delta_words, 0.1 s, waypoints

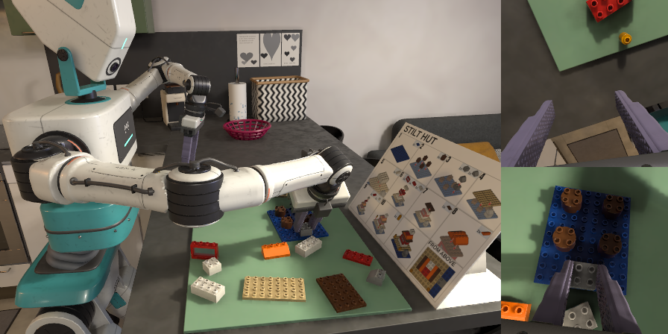R 133 473 777, -11 85 52, 98 0 20, 30. L -218 408 1090, -21 98 2, -8 0 -100, 79. Base. Camera 1415, -1 37 93, 100 2 0

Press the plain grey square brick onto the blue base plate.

R left 2 down 2 away 1 tipaway 0 close 30 B501500500
